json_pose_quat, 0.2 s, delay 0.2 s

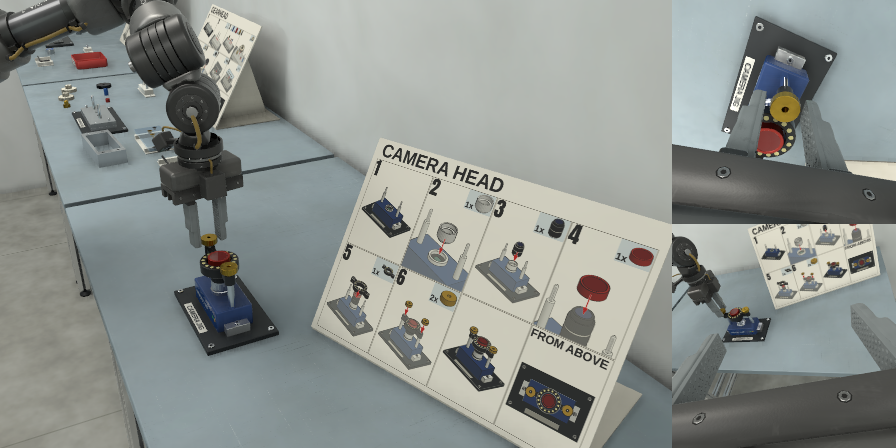R 513 -339 1173, 59 75 -30, 77 -64 -6, 110. L 562 143 939, 0 0 -100, 70 71 0, 32. Camera 889 -715 1414, -13 88 -45, 99 15 0
{"right": {"position": [0.513, -0.339, 1.173], "rotation": [0.274, -0.738, -0.327, -0.523], "gripper": 0.110}, "left": {"position": [0.562, 0.143, 0.939], "rotation": [0.002, 0.380, 0.925, 0.001], "gripper": 0.032}}

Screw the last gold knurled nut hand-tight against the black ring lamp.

{"right": {"position": [0.512, -0.339, 1.173], "rotation": [0.274, -0.738, -0.326, -0.523]}, "left": {"position": [0.562, 0.143, 0.938], "rotation": [0.002, 0.117, 0.993, 0.002]}}
